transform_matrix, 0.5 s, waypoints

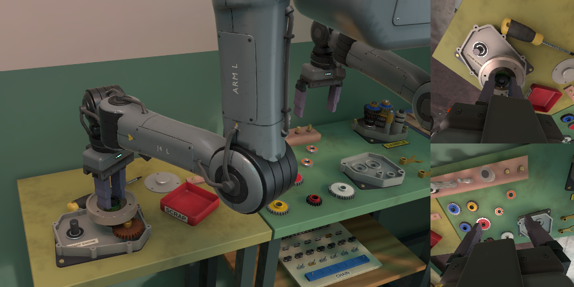R 429 -221 156, 0 0 -100, 0 -100 0, 94. L 320 350 89, 0 0 -100, 56 -83 0, 32. Base. Camera -480 511 682, 78 -38 -50, -41 -91 5
right matrix: 1.000 0.000 0.000 0.429 0.000 -1.000 0.000 -0.221 0.000 0.000 -1.000 0.156; gripper: 0.094
left matrix: 0.825 0.565 -0.001 0.320 0.565 -0.825 0.002 0.350 0.000 -0.002 -1.000 0.089; gripper: 0.032
base: 0.000 0.000 0.000

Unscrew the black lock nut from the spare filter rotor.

right matrix: 1.000 0.000 0.000 0.428 0.000 -1.000 0.000 -0.221 0.000 0.000 -1.000 0.156
left matrix: 0.897 -0.442 0.002 0.320 -0.442 -0.897 0.002 0.350 0.001 -0.003 -1.000 0.089
base: 0.000 0.001 0.000
